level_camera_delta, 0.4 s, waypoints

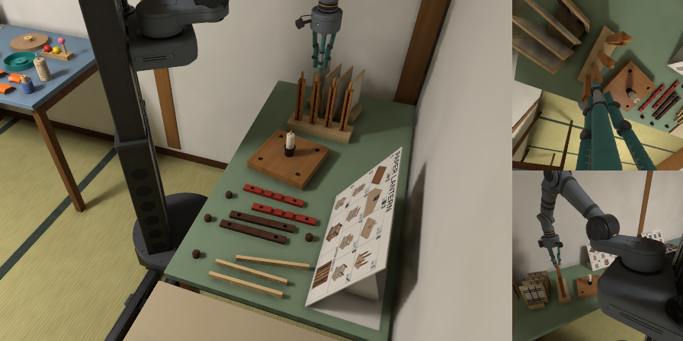R 230 720 1304, 0 100 0, 77 0 -64, 25. Base. Camera 999, 0 69 73, 100 0 0

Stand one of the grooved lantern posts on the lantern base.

R498553497501500499500 B500500500
